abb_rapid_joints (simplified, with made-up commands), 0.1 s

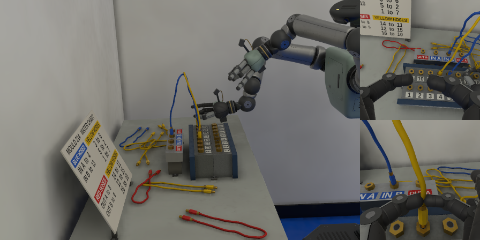R joints 108 3 -123 91 -52 -61 -96, 747 13 168, 98 0 -20, 0 -100 0, 0, tips 0 -4 130, 23 77 145, 0 13 129, -23 77 145. L joints 146 51 -113 119 -71 -10 -114, 616 250 381, 82 0 -58, 1 -100 1, 17, tips 0 18 129, 23 -101 131, 0 -16 131, -23 -102 129. Torso joints 620. Base. Camera 766 1856 726, 3 -95 -30, -100 -1 -5
T_ROB_R: MoveAbsJ [107.6,3.4,-122.9,90.9,-52.1,-61.2,-95.8], v10, fine, tool0;
T_ROB_R: g_MoveTo 0.0;
T_ROB_R: Set_thumb [0.0,-4.4,130.5];
T_ROB_R: Set_index [23.0,77.4,145.1];
T_ROB_R: Set_middle [0.0,12.8,129.1];
T_ROB_R: Set_ring [-23.0,77.5,144.7];
T_ROB_L: MoveAbsJ [145.9,51.2,-112.5,118.9,-70.5,-9.8,-113.7], v10, fine, tool0;
T_ROB_L: g_MoveTo 16.8;
T_ROB_L: Set_thumb [0.0,18.2,128.9];
T_ROB_L: Set_index [23.0,-101.0,130.7];
T_ROB_L: Set_middle [0.0,-16.3,130.5];
T_ROB_L: Set_ring [-23.0,-102.5,129.3];
Set_torso [620.4];
Set_base [0.0,0.0,0.0];

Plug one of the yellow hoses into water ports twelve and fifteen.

T_ROB_R: MoveAbsJ [106.9,2.9,-123.3,90.5,-51.5,-61.5,-95.8], v50, fine, tool0;
T_ROB_R: Set_thumb [0.0,5.7,122.4];
T_ROB_R: Set_index [23.0,77.3,144.9];
T_ROB_R: Set_middle [0.0,0.1,123.0];
T_ROB_R: Set_ring [-23.0,77.6,144.7];
T_ROB_L: MoveAbsJ [145.8,51.2,-112.6,118.8,-70.5,-9.8,-113.8], v10, fine, tool0;
T_ROB_L: g_MoveTo 17.0;
T_ROB_L: Set_thumb [0.0,17.9,129.0];
T_ROB_L: Set_index [23.0,-103.3,128.4];
T_ROB_L: Set_ring [-23.0,-102.8,129.0];
Set_base [-0.1,0.0,0.0];
